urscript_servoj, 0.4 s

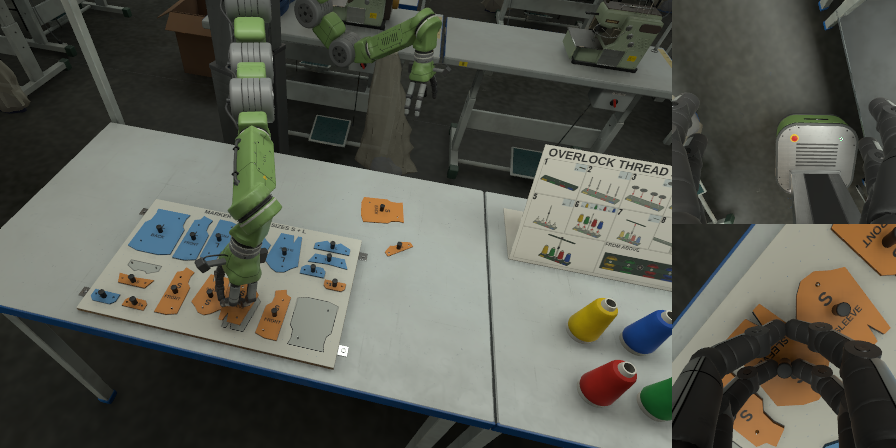R joints 50 50 29 13 132 102 -54, 439 -733 62, -14 -28 -95, -89 45 0, 0, tips 18 -5 146, 18 8 146, -18 12 146, -18 -12 146. L joints 0 -23 65 84 111 158 -159, 467 195 85, 18 0 -98, 0 -100 0, 126, tips 18 74 147, 18 -74 147, -18 -74 147, -18 74 147. Torso joints 698. Base. Camera 833 -1021 826, -31 58 -75, 85 53 6
servoj([0.8694, 0.8716, 0.5062, 0.2244, 2.2972, 1.7776, -0.9421]) # right
rq_move(255) # right
set_thumb([0.018, -0.005, 0.146]) # right
set_index([0.018, 0.008, 0.146]) # right
set_middle([-0.018, 0.012, 0.146]) # right
set_ring([-0.018, -0.012, 0.146]) # right
servoj([-0.0009, -0.4004, 1.1393, 1.4733, 1.9453, 2.7588, -2.7721]) # left
rq_move(0) # left
set_thumb([0.018, 0.074, 0.147]) # left
set_index([0.018, -0.074, 0.147]) # left
set_middle([-0.018, -0.074, 0.147]) # left
set_ring([-0.018, 0.074, 0.147]) # left
set_torso([0.698])
set_base([0.000, 0.000, 0.0000])

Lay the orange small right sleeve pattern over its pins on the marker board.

servoj([0.8665, 0.8776, 0.4650, 0.2379, 2.3247, 1.7283, -0.9426]) # right
rq_move(254) # right
set_thumb([0.018, -0.002, 0.144]) # right
set_index([0.018, 0.004, 0.144]) # right
set_middle([-0.018, 0.008, 0.145]) # right
set_ring([-0.018, -0.007, 0.145]) # right
set_base([0.000, 0.000, -0.0001])
